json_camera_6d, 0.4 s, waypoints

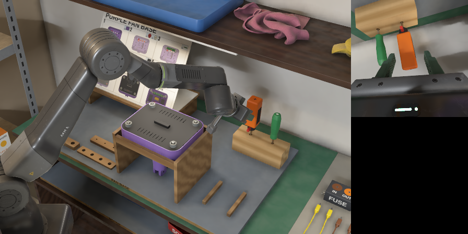R 220 -16 1504, 43 13 89, -75 -49 44, 60. Camera 1908, -1 -79 -61
{"arm": {"position": [0.220, -0.016, 1.504], "rotation": [-0.496, 0.861, 0.112, -0.754, -0.492, 0.436], "gripper": 0.060}}

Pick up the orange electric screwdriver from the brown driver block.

{"arm": {"position": [0.249, -0.018, 1.533], "rotation": [-0.305, 0.942, 0.139, -0.830, -0.335, 0.446], "gripper": 0.060}}
